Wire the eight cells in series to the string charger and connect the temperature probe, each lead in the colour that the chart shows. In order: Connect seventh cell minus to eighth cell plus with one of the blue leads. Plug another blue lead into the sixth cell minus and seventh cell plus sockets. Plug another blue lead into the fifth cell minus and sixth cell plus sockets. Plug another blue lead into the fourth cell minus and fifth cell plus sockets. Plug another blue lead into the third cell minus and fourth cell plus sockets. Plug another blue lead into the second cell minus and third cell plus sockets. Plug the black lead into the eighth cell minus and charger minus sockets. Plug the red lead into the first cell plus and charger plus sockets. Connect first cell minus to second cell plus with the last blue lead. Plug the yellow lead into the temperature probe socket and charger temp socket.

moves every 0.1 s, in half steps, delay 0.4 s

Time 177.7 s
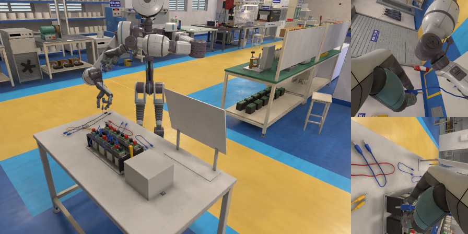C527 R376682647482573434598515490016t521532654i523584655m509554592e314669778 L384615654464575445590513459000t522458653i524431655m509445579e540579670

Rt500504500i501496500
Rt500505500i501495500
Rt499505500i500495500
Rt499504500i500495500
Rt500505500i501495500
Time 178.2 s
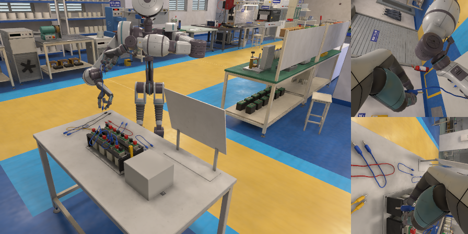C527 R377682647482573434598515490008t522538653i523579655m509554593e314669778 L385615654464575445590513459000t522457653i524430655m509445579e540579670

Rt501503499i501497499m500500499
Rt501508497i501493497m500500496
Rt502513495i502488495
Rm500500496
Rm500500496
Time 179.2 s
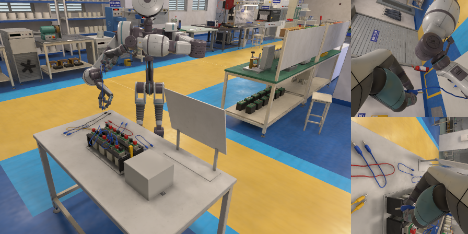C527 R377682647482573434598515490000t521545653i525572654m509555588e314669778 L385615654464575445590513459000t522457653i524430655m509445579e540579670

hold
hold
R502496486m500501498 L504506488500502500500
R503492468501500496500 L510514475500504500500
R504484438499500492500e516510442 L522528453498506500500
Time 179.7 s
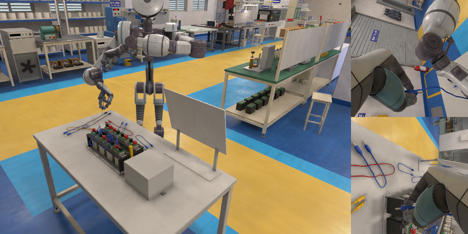C527 R377682647482573434598515490000t521545653i525572654m509555581e314669778 L385615654464575445590513459000t522457653i524430655m509445579e540579670

R506480414500500490500e521510420 L531540432498508500500
R509476398500498488500e526506405 L538548419500510500500
R510472392500498488500e528502401 L538550415500512502500
R509474394500498488500e530500402 L538552415500512502500
R509474394500500488500e532496404 L538554415498512500500
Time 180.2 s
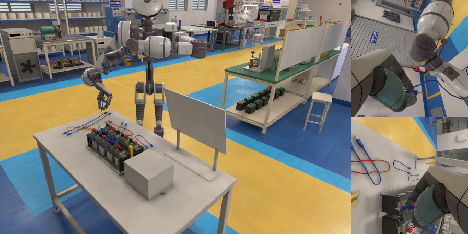C527 R378680639485574434599511490000t521545653i525572654m509556579e315670771 L387619648463575445589512456000t522457653i524430655m509445579e542579671

R509474394498500486500e536494407 L536550417498510500500
R507476396498498488500e539490413 L536546415498510500500
R507500410500498488500 L538552415498510498500
R505516422498500489500 L538550415496512499500
R502536439499500492500 L538552417498510500500e478550500
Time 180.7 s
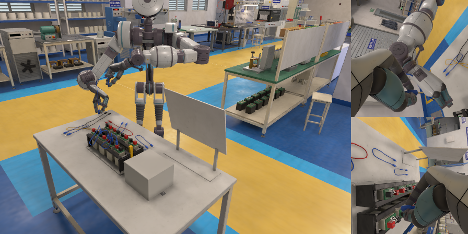C527 R381674611494576435600500491000t521545653i525572654m509556579e323670746 L397633626457575449584512446000t522457653i524430655m509445579e548589673

R502548454499500492500 L536552417498510500500e472540497
R500542465 L534544418496510499500e464530494
R500536476498500498500t503512497 L532544426498508498500e463526494
R500524486 L525534445498506498500e469518493
R501514494 L516522466e481510495
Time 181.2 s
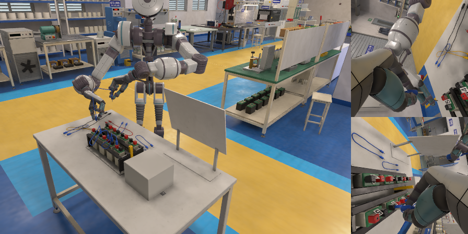C527 R383675591502576435599491492000t521545653i525572654m509556579e332669728 L406645606453574453578511439000t522457653i524430655m509445579e544606675

L507508485e490502496
Le498496500
L500500500
hold
hold
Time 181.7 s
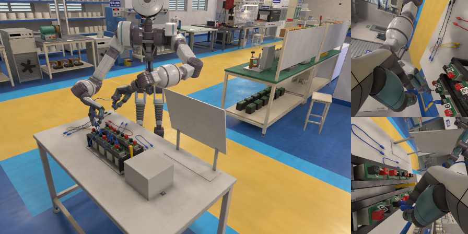C527 R383684584504575434599488493000t522545653i525572654m509556579e336670725 L414655589449574456574510433000t522457653i524430655m509445579e536612673

hold
hold
hold
L500500498
L500500498
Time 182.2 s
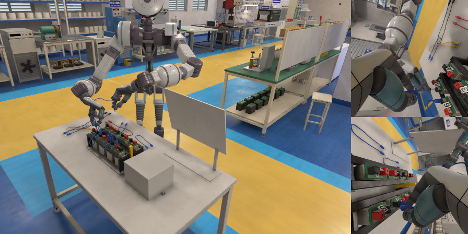C527 R383684585504575434599488493000t522545653i525572654m509556579e337670725 L414655589450574455574510433000t522457653i524430655m509445579e536612673

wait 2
R500504500
R500508500500500502500
R500510502501500504500
R500508500501500504500
R500506498
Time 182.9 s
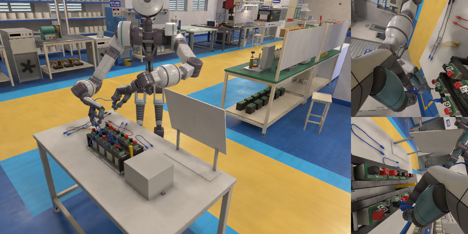C527 R383683585504575434599488493000t522545653i525572654m509556579e337670725 L414655589450574455574510433000t522457653i524430655m509445579e536612673

R503506496
R503506496
R503506496
R502506498
R500506498 Lt501487496
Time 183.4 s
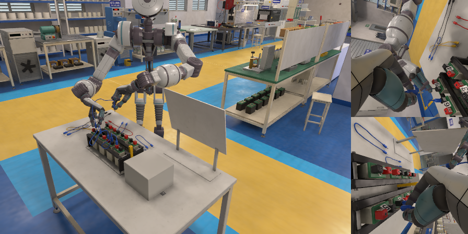C527 R383685585502576435599491493000t522545653i525572654m509556579e337670725 L414655589450574455574510433000t522457653i524430655m509445579e536612673

R500506500
R500506500
R500506500
R500506500
hold
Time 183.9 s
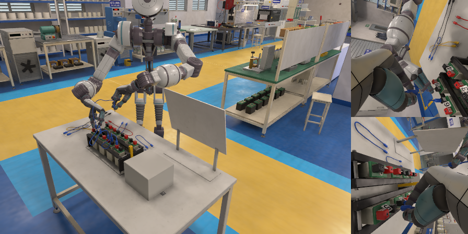C527 R384687584502576435599491493000t522545653i525572654m509556579e337670725 L414655589450574455574510433000t522457653i524430655m509445579e536612673

Rt504512496i501489497
Rt505515495i502486496
R498506500498500502500t506524491i504477491m500500501
R496510501t506527489i505472488
R495518503496500501500t506528488i505471487
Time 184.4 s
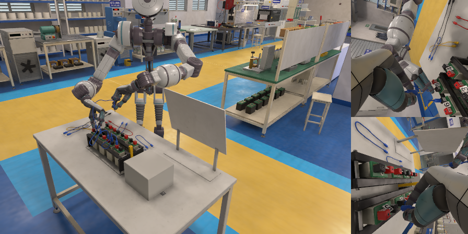C527 R384687584502576435599491493000t521545653i525572654m509556579e337670725 L414655589450574455574510433000t522457653i524430655m509445579e536612673

R493522503m500500499
R494522501
R492526499
R494528499
R494528499
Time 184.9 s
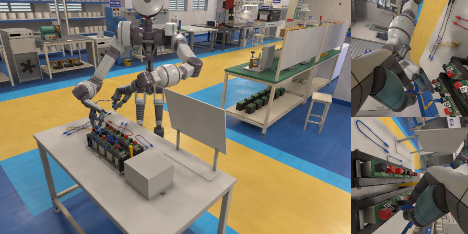C527 R383689584502574433599491493000t522546653i524572655m509556579e337671726 L414655589450574455574510434000t522457653i524430655m509445579e536612673

Rt504527489
hold
hold
R494518497
R494516497
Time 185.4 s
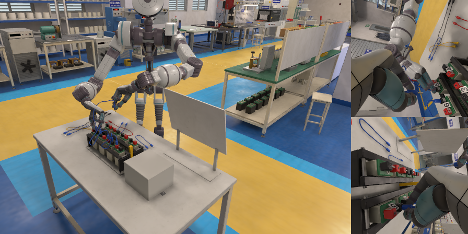C527 R383691585502573432599491493000t521548652i524573655m509556578e337671728 L414655590450574455574510433000t522457653i524430655m509445579e535612673

R496508497
R498500500t504520492i504476491
R498498500t501507498i501492498
Rt499500500i500501500
hold
Rt500499500
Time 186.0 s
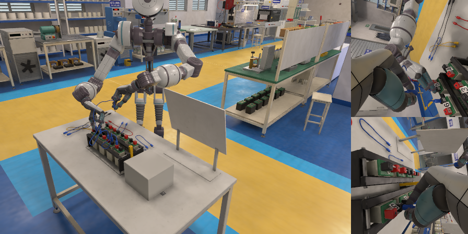C527 R383691585502573432599491493000t519548652i524574655m509556578e337672728 L414655589450574455574510433000t522457653i524430655m509445579e536612673

Ri500500499
Rt500497499i500502499
Rt500493500i499503499m500499503
R500502500t501493501i499503500m500500505
Ri500501500m500499510
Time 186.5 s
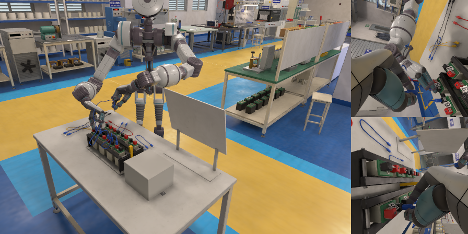C527 R382691585502574433599491493000t519547652i524577655m509556578e337671728 L414655589450574455574510433000t522457653i524430655m509445579e536612673

Ri500499500
R501500506t501499500m499501505
R500498514t501499500m499500503
R500492526m500500503
R498482536 L500498500
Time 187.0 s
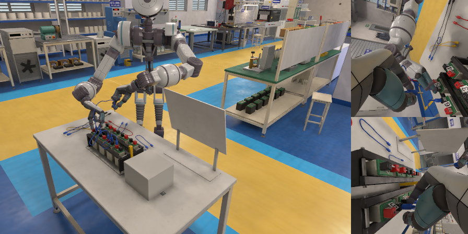C527 R382690585502574433599491493007t520539653i523580655m509555584e337671728 L414655589450574455574510433000t522457653i524430655m509445579e536612673

R496466548m500500502e480506535 L500486500500502500500
R491448553m500500502 L497470495
R477438551 L492448487
R455432541 L486438477500500498500
R430438531 L477458466e459466479
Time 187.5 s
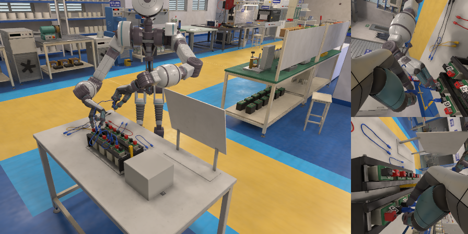C527 R382688590501574433599492493008t521538653i523579655m509554591e334672732 L414655589450574455574510433000t522457653i524430655m509445579e536612673

R418446519 L474492459500502498500e448482481
R442468507 L483510469e463496488
Le488500496
R500498498
hold
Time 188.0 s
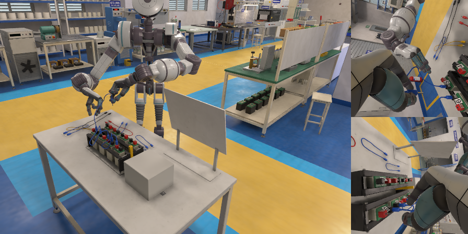C527 R376674601501574432599492492008t521538653i523579655m509554593e324668739 L412643585450574456573509433000t522457653i524430655m509445579e531605670

hold
hold
R496504499 L496504501
R498504500 L496504501
hold
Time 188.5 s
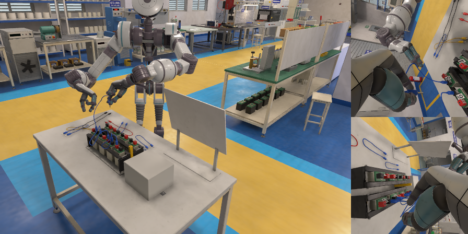C527 R367668602502574433599491493008t521538653i523579655m509554593e320666740 L410644580450575456573509432000t522457653i524430655m509445579e526604668

L500500500
hold
hold
R498502500
R486494502 L498516498
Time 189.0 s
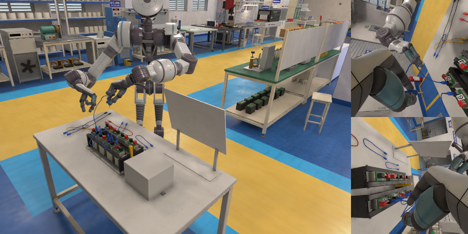C527 R366668602502574433599491493008t521538653i523579655m509554593e320666740 L409645581450575456573509432000t522457653i524430655m509445579e526605668

R456474507 L495552491
R438460510 L492588485e467540505
R444466509 L490606484498500498500e461544506
R467480505 L486602484e457540505
R486494502 L483594483e445538503
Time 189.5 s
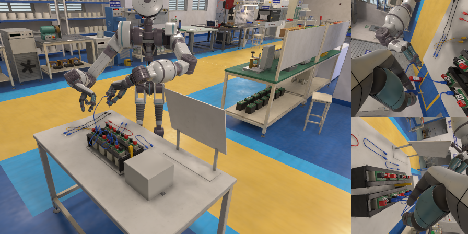C527 R365668602502574433599491493008t521538653i523579655m509554593e320665740 L409645581450575456573509432000t522457653i524430655m509445579e525605668

R498498500 L478580476e431528499
L470562471498500498500e419514497
L468552472
L473542481
L482528485
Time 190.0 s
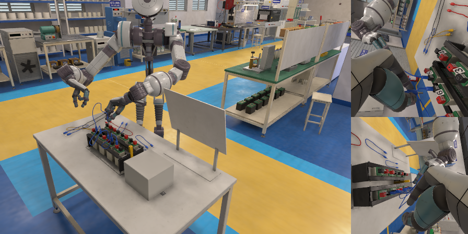C527 R354661604502574433599491493008t521538653i523579655m509554593e314661742 L405672576450575456572508432000t522457653i524430655m509445579e514616669

L491516490
L497510495500500500500
hold
L498502500
hold
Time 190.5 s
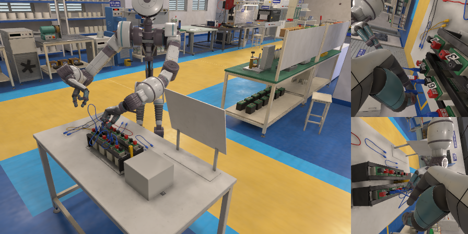C527 R354661604502574433599491493008t521538653i523579655m509554593e314661741 L399683571450575456572508431000t522457653i524430655m509445579e495618669

hold
hold
hold
R502498500 L504498499
R504498499 L504498499
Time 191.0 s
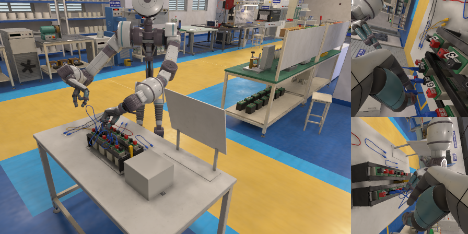C527 R354661604502574433599491493008t521538653i523579655m509554593e314661741 L399684570450575456572508431000t522457653i524430655m509445579e491618669

hold
L500500500
L500500500
hold
L500500500
L502504500
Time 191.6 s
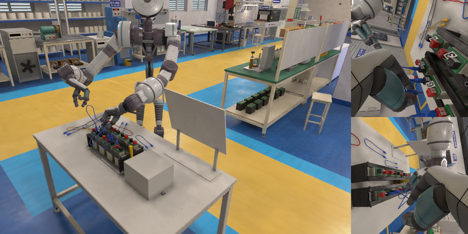C527 R355661604502574433599491493008t521538653i523579655m509554593e314661741 L399684570450575456572508431000t522457653i524430655m509445579e492618669

L502508500502500500500
L502510500
L500510500502500502500
L502508500
L500508500
L498504500
L494506499e486490498
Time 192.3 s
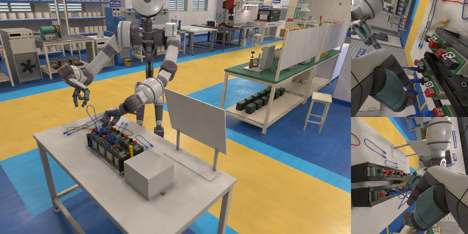C527 R355661604502574433599491493008t521538653i523579655m509554593e314661741 L400685570450575457572508431000t522457653i524430655m509445579e491619669

L494506499e484488497
L494504497e486492498
L498508500
L502510500
R500498500 L504510501t504487496
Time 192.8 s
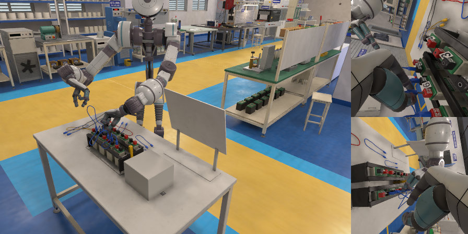C527 R355661604502574433599491493008t521538653i523579655m509554593e314661741 L400687570450575457572509431000t522457653i524430655m509445579e489619670

L502512498
hold
L500510498
hold
hold
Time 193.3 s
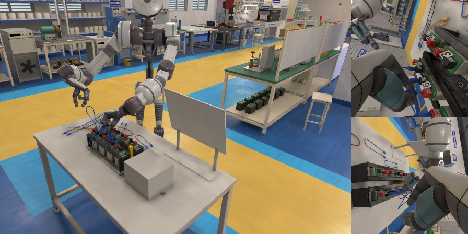C527 R355661604502574433599491493008t521538653i523579655m509554593e314661741 L399688570449575457572509431000t520457653i524430655m509445579e487618669

hold
hold
hold
hold
L498500498505500497500
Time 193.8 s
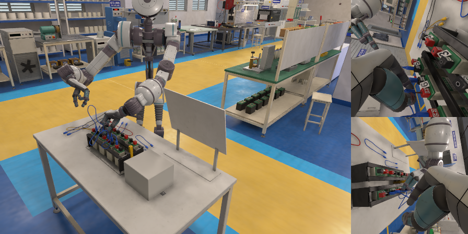C527 R355661604502574433599491493008t521538653i523579655m509554593e314661741 L399689570450575457572509431000t521456653i524430655m509445579e487618669

L498496498509500493500
L496494497510500491500
L500492498510500491500
L504494501e469482501
L504496503e519500497
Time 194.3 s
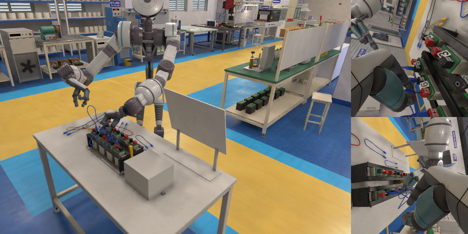C527 R355661604502574433599491493008t521538653i523579655m509554593e314661741 L399689570450576458572509431000t522456653i524430655m509445579e485618669

L508504499e508504499
L500502500500500500500e471494505
L493506503e466492507
L491508505
L496506501
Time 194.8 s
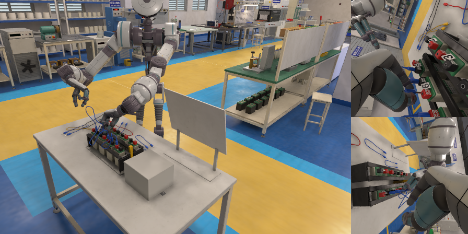C527 R354661604502574433599491493008t521538653i523579655m509554593e314661741 L399688570454581463573510432000t522457653i524430655m509445579e475613669

hold
hold
hold
hold
hold
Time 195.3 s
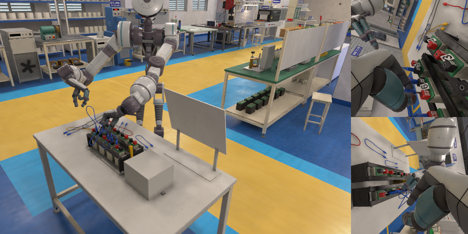C527 R354661604502574433599491493008t521538653i523579655m509554593e314661741 L399688571454581463573510432000t522457653i524430655m509445579e470612670

hold
hold
L500502500
hold
hold
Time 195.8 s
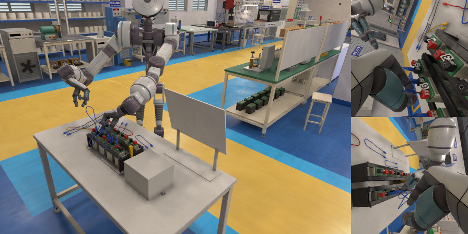C527 R355661604502574433599491493008t521538653i523579655m509554593e314661741 L399688571454581463573510432000t522457653i524430655m509445579e470612670

hold
L498496500e521504495
L500490500e550510492
L502488498500492500500e581516489
L502486500500486500500e599520492
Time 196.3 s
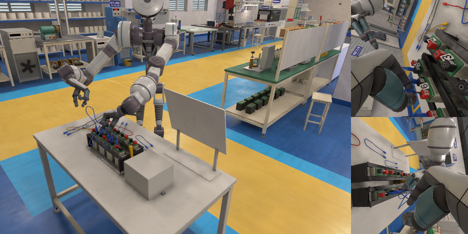C527 R355661604502574433599491493008t521538653i523579655m509554593e314661741 L399689571454581463573510432000t522456653i524430655m509445579e470612670

L501490504500484500500e588518494
L499498506502486502500e567516497
L497500504500490502500
L498498500500496502500
L500498500
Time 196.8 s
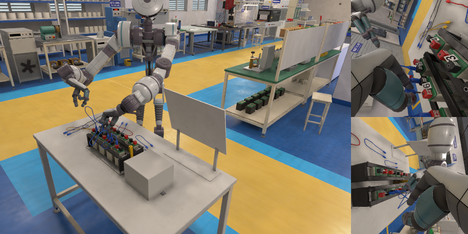C527 R355660604502574433599491493008t521538653i523579655m509554593e314661741 L399686570457581461576509436000t522457653i524430655m509445579e484614669

hold
Lt502489496i502514495
hold
hold
hold
